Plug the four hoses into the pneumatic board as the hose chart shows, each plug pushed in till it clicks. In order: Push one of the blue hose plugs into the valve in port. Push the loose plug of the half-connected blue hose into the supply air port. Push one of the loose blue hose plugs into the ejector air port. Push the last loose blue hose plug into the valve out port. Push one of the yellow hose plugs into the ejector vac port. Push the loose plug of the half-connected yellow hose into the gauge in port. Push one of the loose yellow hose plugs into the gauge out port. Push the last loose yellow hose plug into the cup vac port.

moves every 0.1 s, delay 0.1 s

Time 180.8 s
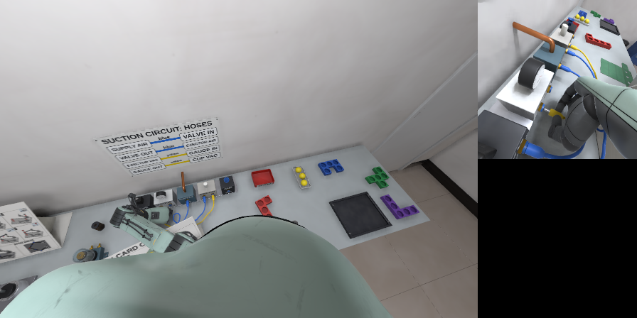C555 R393735324470594518595527518000t523541628i525567630m508554576r486552567e456649267 E520555

R499499505
R499499506
R499501505
hold
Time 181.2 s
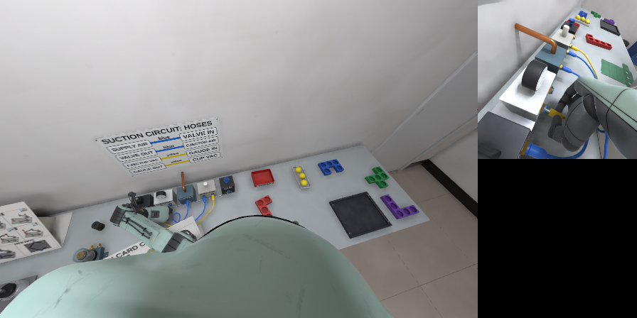C555 R393735326470594518595527518000t523541628i525567630m508554576r486552567e454648268 E520555

hold
hold
R499500503
R498500506
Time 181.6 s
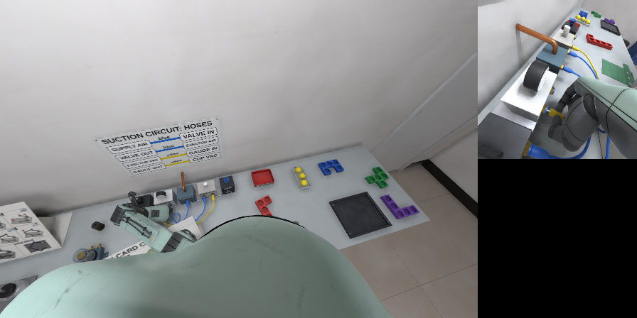C555 R393735326470594519595527518000t523541628i525567630m508554576r486552567e454648268 E520555

R498500508
R497499509
R497499510
R497500510
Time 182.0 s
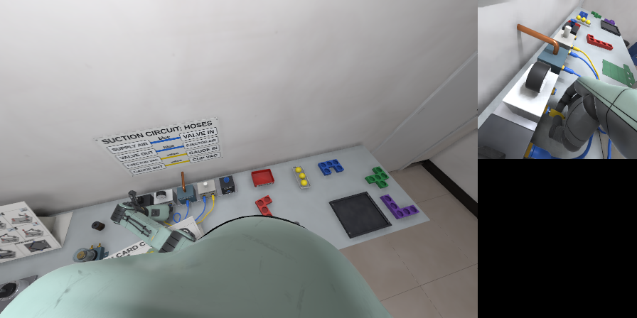C554 R392735328470594519595527518000t522541628i525567630m508554576r486552567e453647270 E520555

R497500509
R496500509
R496500509t504521488i504479486
R496500509
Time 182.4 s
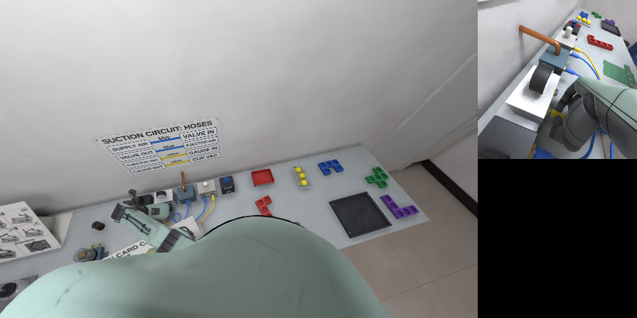C554 R392735329470594519595526518000t521541628i525568630m508554576r486552567e452646271 E520555

hold
R497500508
R498500504
R499500501
